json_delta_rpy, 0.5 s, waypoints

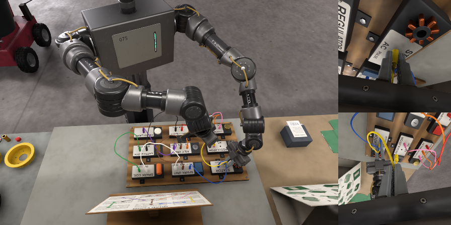R 577 96 307, -4 37 -93, -99 -11 0, 2. L 639 211 65, -3 -45 -89, 100 -7 0, 10. Base. Camera 884 -239 1032, -55 28 -79, 45 89 0

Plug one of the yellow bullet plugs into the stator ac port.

{"right": {"position": {"x": 2.1, "y": 0.5, "z": -1.2}, "rotation": {"roll": 0.0, "pitch": -0.2, "yaw": 0.5}, "grip": 0.00}, "left": {"position": {"x": 0.1, "y": 0.1, "z": 1.8}, "rotation": {"roll": 0.3, "pitch": 0.0, "yaw": 0.0}, "grip": 0.00}, "base": {"forward": 0.6, "left": 0.0, "turn_left": 0.0}}
